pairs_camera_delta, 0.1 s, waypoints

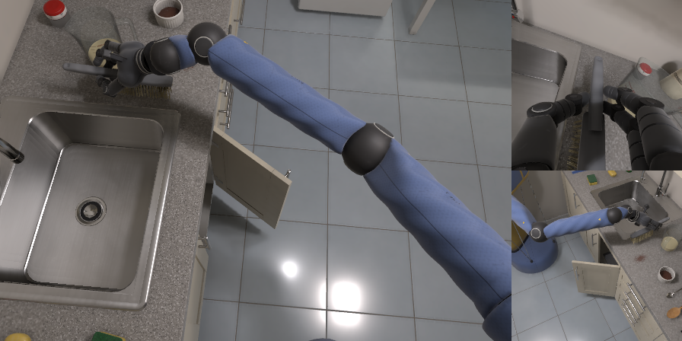R -401 -261 1011, -79 -3 62, 11 -99 8, 17, tips 0 -22 176, 15 20 177, -15 14 178. Camera 1859, 3 -39 -92

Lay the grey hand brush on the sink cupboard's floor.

position x=+0 y=-8 z=-19 rotation rx=-0.8 ry=+0.4 rz=+0.2 grip=-14 thumb thumb_x=+0 thumb_y=+20 thumb_z=-8 index index_x=+0 index_y=-14 index_z=-5 middle middle_x=+0 middle_y=-17 middle_z=-7
